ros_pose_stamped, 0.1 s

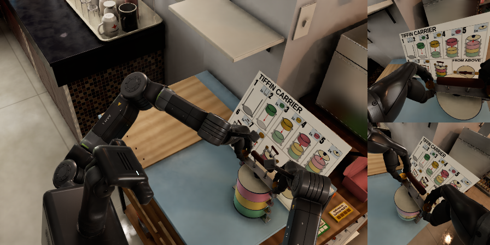R 616 -67 198, -18 23 -96, 77 63 0, 20, tips 15 29 124, 24 63 125, 6 65 125, -10 40 65, -22 39 59. L 592 76 196, 19 -22 -96, -78 -63 0, 19, tips 15 -30 124, 24 -64 126, 6 -64 125, -10 -40 64, -21 -40 57. Base. Camera 111 -484 1088, 30 62 -73, 90 -43 1
right_pose: {position: {x: 0.6165, y: -0.0674, z: 0.1980}, orientation: {x: -0.424, y: -0.894, z: -0.063, w: 0.133}}
right_gripper: {position: 0.0201}
right_thumb: {thumb_x: 0.0150, thumb_y: 0.0288, thumb_z: 0.1240}
right_index: {index_x: 0.0237, index_y: 0.0632, index_z: 0.1252}
right_middle: {middle_x: 0.0062, middle_y: 0.0647, middle_z: 0.1250}
right_ring: {ring_x: -0.0098, ring_y: 0.0403, ring_z: 0.0654}
right_little: {little_x: -0.0215, little_y: 0.0389, little_z: 0.0592}
left_pose: {position: {x: 0.5920, y: 0.0756, z: 0.1960}, orientation: {x: 0.893, y: -0.426, z: 0.134, w: 0.061}}
left_gripper: {position: 0.0191}
left_thumb: {thumb_x: 0.0149, thumb_y: -0.0298, thumb_z: 0.1240}
left_index: {index_x: 0.0241, index_y: -0.0639, index_z: 0.1257}
left_middle: {middle_x: 0.0062, middle_y: -0.0640, middle_z: 0.1253}
left_ring: {ring_x: -0.0098, ring_y: -0.0403, ring_z: 0.0639}
left_little: {little_x: -0.0212, little_y: -0.0396, little_z: 0.0569}
base: {forward: 0.0000, left: 0.0000, turn_left: 0.000}

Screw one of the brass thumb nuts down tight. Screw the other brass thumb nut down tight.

right_pose: {position: {x: 0.6164, y: -0.0679, z: 0.1978}, orientation: {x: -0.428, y: -0.892, z: -0.064, w: 0.133}}
right_gripper: {position: 0.0044}
right_thumb: {thumb_x: 0.0160, thumb_y: 0.0388, thumb_z: 0.1220}
right_index: {index_x: 0.0227, index_y: 0.0582, index_z: 0.1242}
right_middle: {middle_x: 0.0059, middle_y: 0.0589, middle_z: 0.1236}
right_ring: {ring_x: -0.0099, ring_y: 0.0403, ring_z: 0.0629}
right_little: {little_x: -0.0205, little_y: 0.0399, little_z: 0.0562}
left_pose: {position: {x: 0.5922, y: 0.0759, z: 0.1969}, orientation: {x: 0.891, y: -0.429, z: 0.134, w: 0.062}}
left_gripper: {position: 0.0041}
left_thumb: {thumb_x: 0.0162, thumb_y: -0.0446, thumb_z: 0.1203}
left_index: {index_x: 0.0221, index_y: -0.0549, index_z: 0.1227}
left_middle: {middle_x: 0.0061, middle_y: -0.0567, middle_z: 0.1227}
left_ring: {ring_x: -0.0098, ring_y: -0.0403, ring_z: 0.0608}
left_little: {little_x: -0.0202, little_y: -0.0406, little_z: 0.0549}
base: {forward: 0.0001, left: -0.0002, turn_left: 0.000}
